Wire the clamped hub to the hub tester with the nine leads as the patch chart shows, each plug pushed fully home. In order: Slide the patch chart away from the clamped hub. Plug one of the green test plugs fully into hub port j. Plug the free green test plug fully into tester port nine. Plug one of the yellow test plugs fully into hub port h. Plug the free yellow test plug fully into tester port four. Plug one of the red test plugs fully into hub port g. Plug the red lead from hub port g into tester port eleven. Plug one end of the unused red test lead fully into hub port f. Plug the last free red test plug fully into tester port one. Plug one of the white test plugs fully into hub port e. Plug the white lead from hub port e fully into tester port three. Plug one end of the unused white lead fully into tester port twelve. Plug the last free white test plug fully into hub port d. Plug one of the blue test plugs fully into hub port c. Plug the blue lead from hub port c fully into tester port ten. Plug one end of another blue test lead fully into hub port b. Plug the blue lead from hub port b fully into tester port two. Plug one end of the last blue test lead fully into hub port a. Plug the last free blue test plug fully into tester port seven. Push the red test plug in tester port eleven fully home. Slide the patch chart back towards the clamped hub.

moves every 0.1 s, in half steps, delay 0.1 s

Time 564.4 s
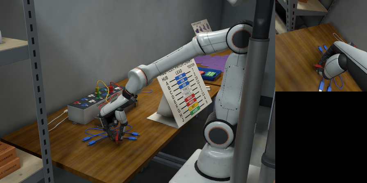C521 R475660536510599498403511522001t518546676i524573676m509564590r486560579l469559572e587546501

R466460533505510504500
R442460554506518505500t501515496
R425462568508522504500
R420464574509524503500t502516496
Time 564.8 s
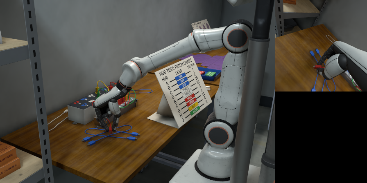C521 R464651547507600500406507534001t517546676i525573676m509564589r486561579l469559572e580545503

R415464577511526505500
R415464577512526507500
R416464576513526505500
R418464575513526505500
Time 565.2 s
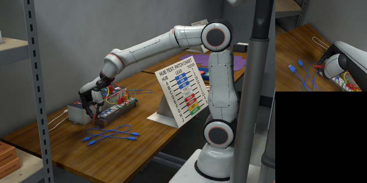C521 R445644564506600505414502551001t517547676i525573676m509564589r486561579l469559572e563547510

R420468574513524505500
R424474569512522504500
R448492548511516502500
R472508526508510502500
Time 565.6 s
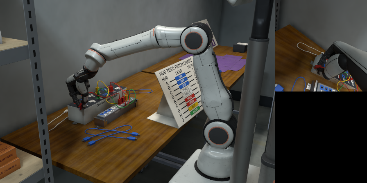C521 R429639578506599511423497564001t517547676i525573676m509564589r486561579l469559572e548551516

R492510510
hold
R503498501
hold
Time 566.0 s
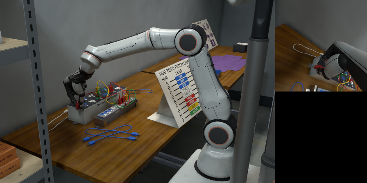C521 R428640579505599513425495566001t517547676i525573676m509564589r486561579l469559572e546552517

hold
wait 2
R504496499
Ri502485494
hold
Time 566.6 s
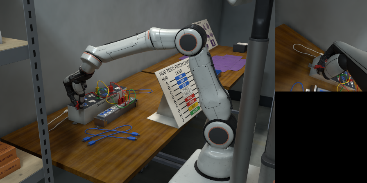C521 R428640579505599513425495565001t517547676i525573676m509564589r486561579l469559572e547552516

hold
hold
R502508503501506502500
R502516503501512502500
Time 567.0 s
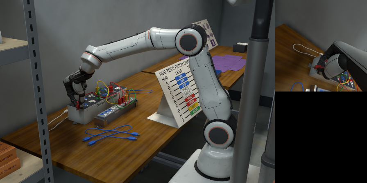C521 R428641580505599514426495567001t517546676i525573676m509564589r486561579l469559572e546552517

R504522502498512501500
R504520502497510502500
R504520502497506502500
R504516502497502502500
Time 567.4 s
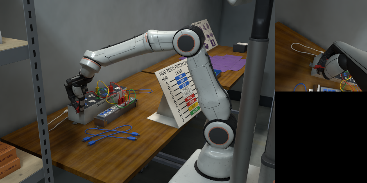C521 R428645580504599511431495572001t517546676i526572676m509564589r486561579l469559572e545553517

R505520504495500503500
R506520505493500505500
R508516504492500506500
R509514506492500506500t507519495i500490496
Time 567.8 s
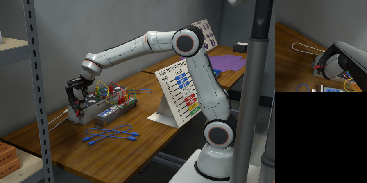C521 R428649580501600507431496573000t515547676i526572676m509564589r486561579l469559572e545553518

R507518507492500506500
R506520505492500506500
R504512499
R501504494
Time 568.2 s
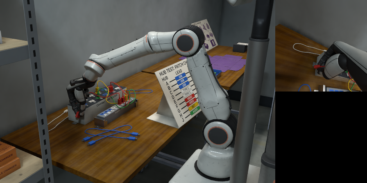C521 R428651580498600502431497573000t516547676i524573676m509564589r486561579l469559572e545553519

R498498489
R495492486
R495476489
R498458494
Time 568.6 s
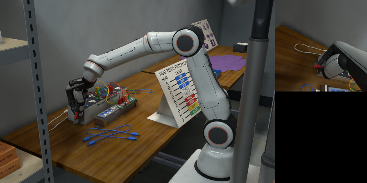C521 R427650578498600502431497573000t517548676i524574677m509564589r486561579l469559572e545553518

R499440503503500498500
R495432513512500492500
R486442536526500482500
R480454560541500472500
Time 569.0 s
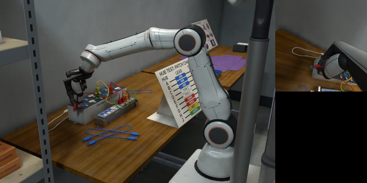C521 R425637582504599512431494572000t517548676i524574677m509564589r486561579l469559572e544553517

R477464573551500468500
R479470575553500468500
R484490562545500474500
R490512543533498480500
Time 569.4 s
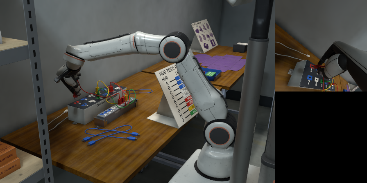C521 R422631598526586544429486569000t517548676i524574677m509564589r486561579l469559572e530561519

R496524522519498489500
R500528507
R503518501t505518495i502486495
R503506501
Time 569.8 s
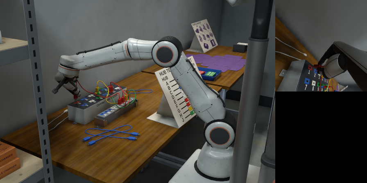C521 R421636602529581551428484568000t518548676i523575677m509564589r486561579l469559572e526564520

hold
hold
R504500499497500502500
R507502500493498505500t504517495i503484494
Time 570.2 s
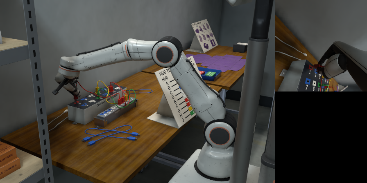C521 R421636601529581550428484568000t518549676i523575677m509564589r486561579l469559572e527563520

R507502500493498505500
R507502500495498503500
R504506499
R504508502498500501500
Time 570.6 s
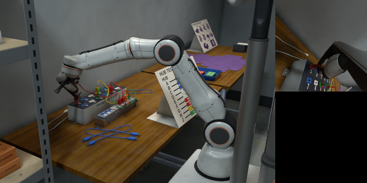C521 R422637601526584548427484567000t518549676i524575678m509564589r486561579l469559572e529562520

R505508504
R506504505
R506504505
R505504504505500497500
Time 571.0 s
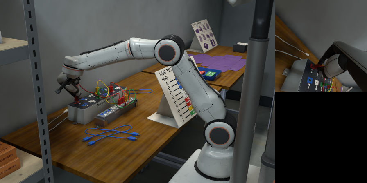C521 R422638602526584547428484567000t518549676i524575678m509564589r486561579l469559572e529562521

R502508496515500490500
R498510489521500485500
R493510486521500485500
R493508486519500489500
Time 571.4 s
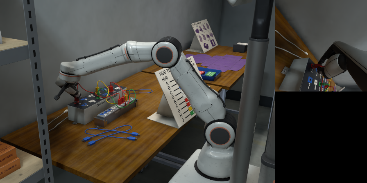C521 R422639601533575557426482565000t517549676i524576678m509564589r486561579l469559572e525565519

R498508489
R501508494503500498500
hold
R503506498
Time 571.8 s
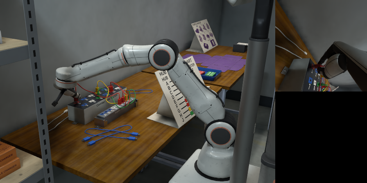C521 R421639600534571561426481564000t516550676i524576678m509564589r486561579l469559572e523566518

R503506498497500499500t506515496i502483493
R504504499489502505500
R504504502479504512500
R506502505471506517500
